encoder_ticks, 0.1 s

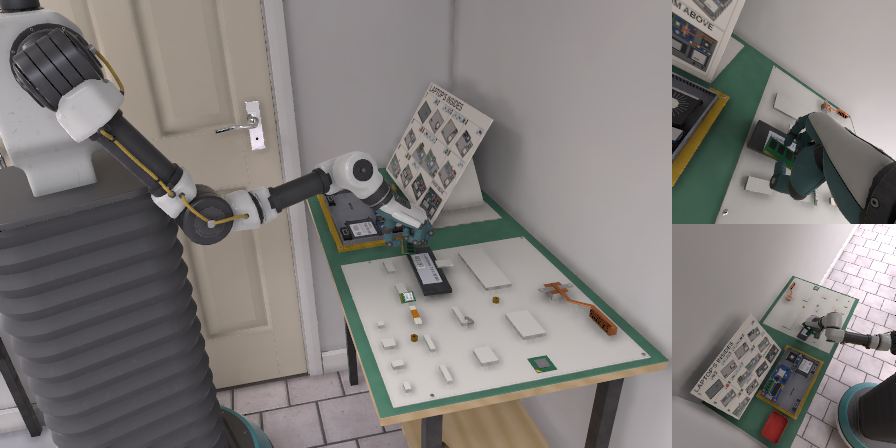R joints 25 3 72 -18 -65 34, 576 -304 49, 1 0 -100, 85 -53 1, 14, tips 18 26 107, 18 66 108, 7 45 66, -10 41 59, -21 40 54. Torso joints 436. Base. Camera -39 -1117 642, 42 78 -46, 86 -51 -7
2330,2077,2868,1844,1310,2440,14,18,26,107,18,66,108,7,45,66,-10,41,59,-21,40,54,436,0,0,2048

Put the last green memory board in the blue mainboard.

2377,2020,2787,1767,1327,2493,11,18,28,106,18,63,107,7,45,66,-10,41,59,-21,40,54,436,0,0,2048
